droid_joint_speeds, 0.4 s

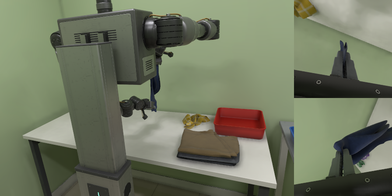R joints 89 21 -90 122 -59 -53 52, 563 -1 452, 72 45 -53, -45 -28 -85, 4. L joints 15 9 -69 88 46 -37 -150, 529 18 140, 87 -19 -45, 11 98 -19, 4. Torso joints 932. Base. Camera -715 -499 636, 87 39 -30, 39 -92 -8

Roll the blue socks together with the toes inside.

[0.00, 0.01, 0.00, 0.01, 0.00, 0.00, 0.00, 0.98, -0.01, -0.01, 0.02, 0.00, -0.01, 0.01, 0.06, 1.00, 0.000, 0.000, 0.000, 0.000]
